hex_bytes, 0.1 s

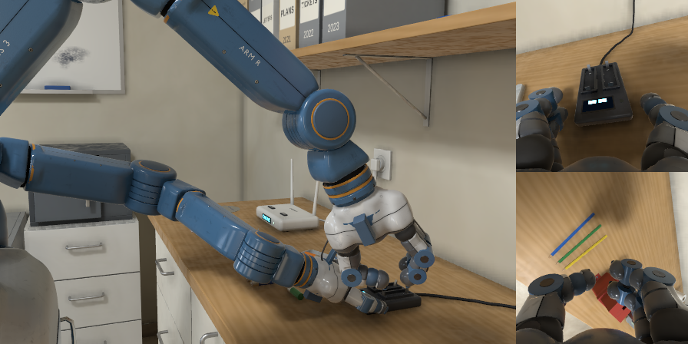R 172 218 606, 47 88 6, 86 -44 -27, 14, tips 0 -19 108, 15 17 110, -15 18 110. L 190 350 888, 86 39 34, 31 14 -94, 93, tips 0 59 116, 15 -57 117, -15 -57 117. Camera 387, 0 15 99, 100 -1 0

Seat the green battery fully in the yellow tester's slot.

800800800800800800DFA8008008008008008008008008008497EA7A28008008002E8800800800800800800800800800
